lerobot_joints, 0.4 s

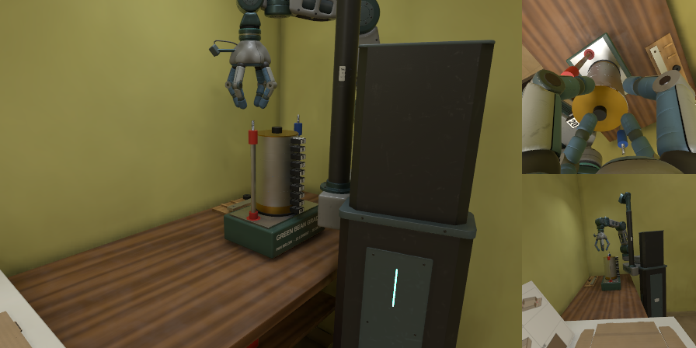R joints -49 -69 7 82 -3 91 125, -2 435 406, 0 0 -100, 100 -6 0, 56, tips 0 -38 157, 37 0 158, 0 37 157, -37 0 158. Torso joints 581. Base. Camera -922 -41 478, 87 42 -26, 43 -90 0
{"j1.pos": -49.3, "j2.pos": -68.9, "j3.pos": 7.0, "j4.pos": 82.5, "j5.pos": -3.0, "j6.pos": 90.6, "j7.pos": 124.6, "grip.pos": 35, "thumb_x.pos": 0.0, "thumb_y.pos": -37.7, "thumb_z.pos": 157.4, "index_x.pos": 37.3, "index_y.pos": 0.0, "index_z.pos": 157.5, "middle_x.pos": 0.0, "middle_y.pos": 37.0, "middle_z.pos": 157.3, "ring_x.pos": -37.3, "ring_y.pos": 0.0, "ring_z.pos": 157.7, "t1.pos": 580.9, "forward.pos": 0.0, "left.pos": 0.0, "turn_left.pos": 0.0}

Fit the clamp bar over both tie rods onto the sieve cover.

{"j1.pos": -41.1, "j2.pos": -65.7, "j3.pos": 14.6, "j4.pos": 84.9, "j5.pos": 1.4, "j6.pos": 80.5, "j7.pos": 107.2, "grip.pos": 35, "thumb_x.pos": 0.0, "thumb_y.pos": -37.8, "thumb_z.pos": 157.4, "index_x.pos": 37.9, "index_y.pos": 0.0, "index_z.pos": 157.4, "middle_x.pos": 0.0, "middle_y.pos": 37.2, "middle_z.pos": 157.2, "ring_x.pos": -37.9, "ring_y.pos": 0.0, "ring_z.pos": 157.5, "t1.pos": 580.9, "forward.pos": 0.0, "left.pos": 0.0, "turn_left.pos": 0.0}
